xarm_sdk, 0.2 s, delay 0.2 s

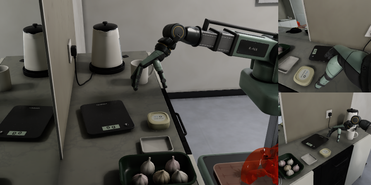R 637 235 962, -2 52 -85, 100 0 -2, 93, tips 15 -7 124, 21 101 126, 4 101 125, -12 102 122. Camera 804 1360 1506, -10 -89 -45, -99 11 0
arm.set_servo_cartesian([637.4, 234.9, 962.0, -178.8, -31.6, 89.6])
arm.set_gripper_position(827)
arm.move_thumb(15.1, -7.4, 124.3)
arm.move_index(21.1, 100.9, 125.6)
arm.move_middle(4.0, 100.9, 125.3)
arm.move_ring(-12.5, 101.6, 121.7)

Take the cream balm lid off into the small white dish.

arm.set_servo_cartesian([641.8, 246.0, 932.1, -178.2, -30.0, 88.1])
arm.set_gripper_position(826)
arm.move_thumb(15.1, -6.9, 124.3)
arm.move_index(21.0, 101.1, 125.6)
arm.move_middle(3.9, 100.8, 125.3)
arm.move_ring(-12.6, 102.2, 121.6)
